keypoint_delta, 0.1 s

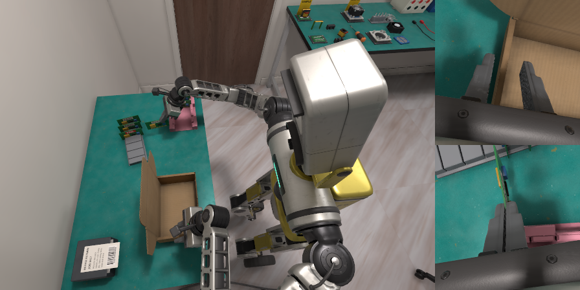R -218 789 598, -53 84 -14, -26 0 96, 1. L -101 773 115, -57 82 -8, -14 0 99, 32. Base. Camera 894, 3 86 51, 100 -4 0

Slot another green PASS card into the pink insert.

R532495539501503506503503506 L500500500 B500500500
